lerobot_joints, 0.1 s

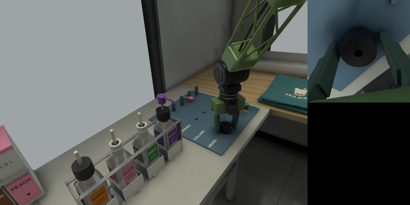R joints 19 44 102 0 34 3, 827 -263 15, 1 0 -100, -37 -93 0, 62. Torso joints 543. Base. Camera 440 238 500, 78 -39 -49, -51 -85 -13
{"j1.pos": 19.0, "j2.pos": 44.0, "j3.pos": 101.8, "j4.pos": 0.4, "j5.pos": 33.9, "j6.pos": 2.7, "grip.pos": 60, "t1.pos": 543.1, "forward.pos": 0.0, "left.pos": 0.0, "turn_left.pos": 0.0}

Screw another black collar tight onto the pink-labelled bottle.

{"j1.pos": 19.0, "j2.pos": 44.0, "j3.pos": 101.8, "j4.pos": 0.4, "j5.pos": 33.9, "j6.pos": 2.7, "grip.pos": 38, "t1.pos": 543.0, "forward.pos": 0.0, "left.pos": -0.1, "turn_left.pos": 0.0}
